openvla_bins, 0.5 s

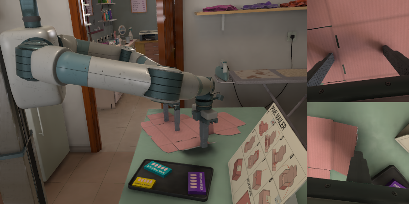R 215 180 1135, 6 95 32, 35 28 -89, 0. L 99 118 1445, 6 94 33, 36 29 -89, 128. Base. Camera 610, -6 -94 -33

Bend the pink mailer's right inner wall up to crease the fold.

125 115 131 128 128 128 0 128 128 128 128 128 128 255 128 128 128
